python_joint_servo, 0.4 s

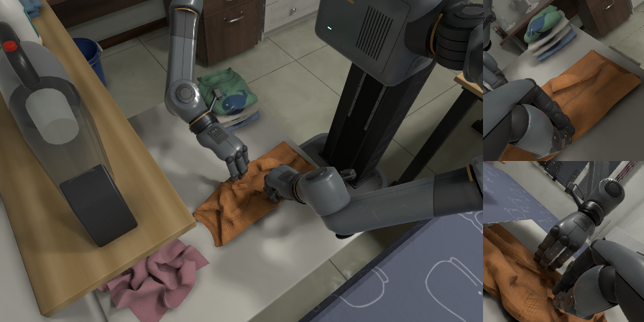R joints 75 48 -97 84 -22 41 84, 504 47 799, -6 31 -95, -17 93 31, 0, tips 16 41 124, 24 52 125, 6 51 125, -13 51 121. L joints 83 78 -117 108 -34 32 91, 439 148 758, -2 -1 -100, -4 100 -1, 0, tips 15 -44 123, 24 -51 125, 6 -51 123, -13 -47 121. Torso joints 545. Base. Camera 768 425 1496, -33 -47 -82, -81 58 0
right.servo_j([1.303, 0.835, -1.685, 1.470, -0.380, 0.724, 1.461])
right.gripper.move(0.000)
right.move_thumb(0.016, 0.041, 0.124)
right.move_index(0.024, 0.052, 0.125)
right.move_middle(0.006, 0.051, 0.125)
right.move_ring(-0.013, 0.051, 0.121)
left.servo_j([1.454, 1.357, -2.043, 1.884, -0.595, 0.553, 1.587])
left.gripper.move(0.000)
left.move_thumb(0.015, -0.044, 0.123)
left.move_index(0.024, -0.051, 0.125)
left.move_middle(0.006, -0.051, 0.123)
left.move_ring(-0.013, -0.047, 0.121)
torso.move(0.545)
base.move(0.000, 0.000, 0.000)

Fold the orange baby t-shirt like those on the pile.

right.servo_j([1.301, 0.835, -1.686, 1.470, -0.381, 0.722, 1.460])
right.move_thumb(0.018, 0.057, 0.117)
right.move_index(0.023, 0.041, 0.121)
right.move_middle(0.006, 0.046, 0.123)
right.move_ring(-0.013, 0.052, 0.121)
left.servo_j([1.457, 1.357, -2.045, 1.885, -0.598, 0.553, 1.591])
left.move_thumb(0.019, -0.059, 0.117)
left.move_index(0.023, -0.042, 0.120)
left.move_middle(0.006, -0.048, 0.122)
